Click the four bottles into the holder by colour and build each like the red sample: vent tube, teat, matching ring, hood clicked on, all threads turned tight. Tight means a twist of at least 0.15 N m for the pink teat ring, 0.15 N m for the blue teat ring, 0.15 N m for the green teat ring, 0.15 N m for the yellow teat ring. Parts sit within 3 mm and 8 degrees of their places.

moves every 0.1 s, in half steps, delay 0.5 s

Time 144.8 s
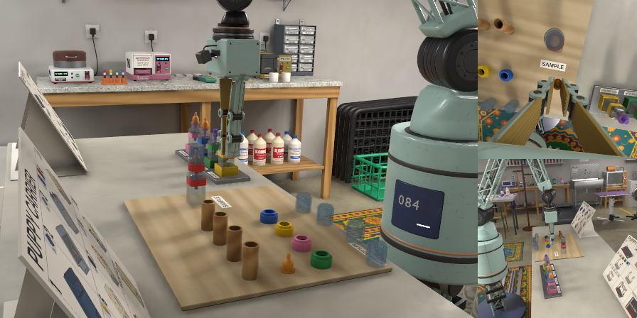C515 R496567546500600498459502591015e546376549

R470488604
R470488604
R472486602
R475486594
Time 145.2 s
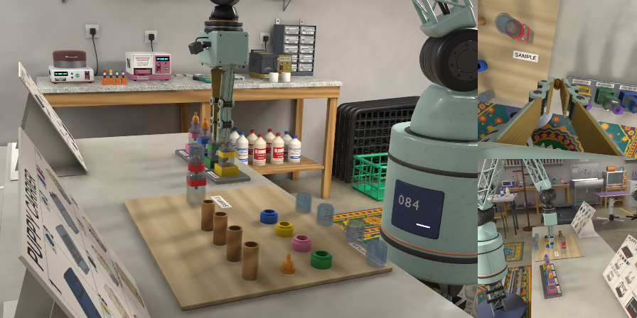C515 R490564566500600498458502591015e547376563

R480490573
R486494547
R490498523506498500500
R495500512
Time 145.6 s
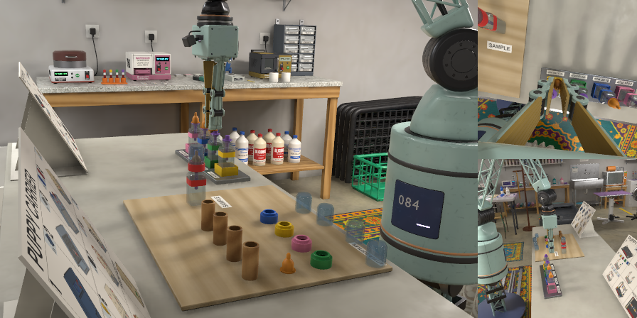C515 R484560590500600498458502591015e546377575

hold
hold
R500500500
hold
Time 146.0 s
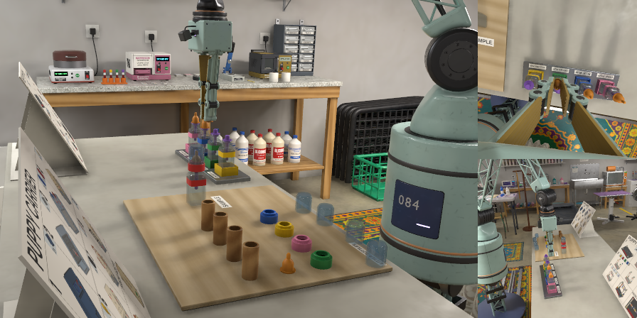C515 R481559599500600499457501590015e546378581

hold
hold
hold
R510504505
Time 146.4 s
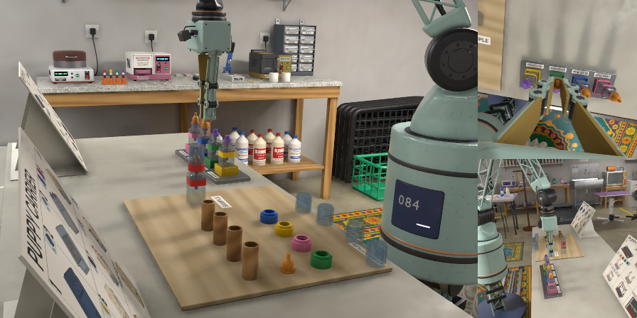C515 R481559600500600500457500590015e546378580

R521506510
R525508512
R521510510
R514512505
R506514502
R502514502
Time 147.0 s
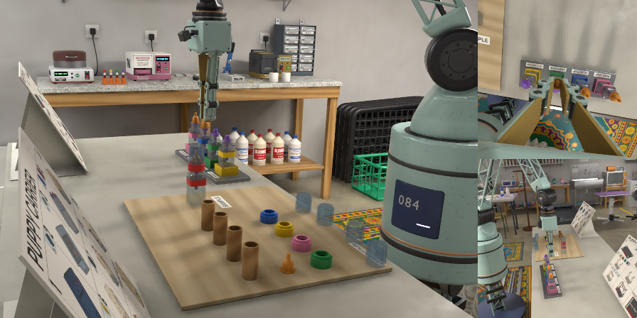C515 R482560600500600501457500590015e547378581

R500516502
R500514500
R500514500
R500514500498500500500
